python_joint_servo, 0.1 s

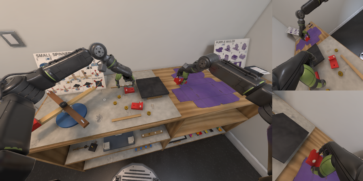R joints 85 47 -79 74 77 -60 14, 641 -281 119, 0 0 -100, 97 26 0, 26, tips 15 19 124, 15 74 125, 6 45 63, -10 42 56, -22 41 51. L joints 89 39 -75 91 104 -70 -24, 503 84 176, 0 1 -100, -25 97 1, 44, tips 15 -6 125, 15 -86 125, 6 -43 74, -10 -41 65, -22 -39 59. Torso joints 384. Base. Head 3 44. Camera 107 4 517, 72 4 -69, 5 -100 0
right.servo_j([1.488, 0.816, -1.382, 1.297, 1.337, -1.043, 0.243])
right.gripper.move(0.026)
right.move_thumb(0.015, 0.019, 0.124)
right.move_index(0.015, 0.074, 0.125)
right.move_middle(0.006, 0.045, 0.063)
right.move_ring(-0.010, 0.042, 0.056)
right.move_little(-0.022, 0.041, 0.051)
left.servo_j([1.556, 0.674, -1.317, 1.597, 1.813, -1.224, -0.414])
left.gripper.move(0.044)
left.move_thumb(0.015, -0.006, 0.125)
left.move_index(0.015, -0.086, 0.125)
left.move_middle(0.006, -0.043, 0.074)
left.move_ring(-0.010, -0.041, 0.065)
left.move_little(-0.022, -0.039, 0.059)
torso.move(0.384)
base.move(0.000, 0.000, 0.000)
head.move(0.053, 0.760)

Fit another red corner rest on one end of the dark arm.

right.servo_j([1.488, 0.816, -1.382, 1.295, 1.337, -1.043, 0.242])
right.gripper.move(0.010)
right.move_thumb(0.017, 0.039, 0.120)
right.move_index(0.018, 0.053, 0.121)
right.move_ring(-0.011, 0.042, 0.057)
right.move_little(-0.021, 0.041, 0.051)
left.servo_j([1.586, 0.685, -1.394, 1.777, 1.567, -1.106, 0.091])
left.gripper.move(0.032)
left.move_thumb(0.016, -0.018, 0.125)
left.move_index(0.016, -0.074, 0.125)
left.move_middle(0.006, -0.043, 0.072)
left.move_ring(-0.010, -0.041, 0.064)
left.move_little(-0.021, -0.039, 0.057)
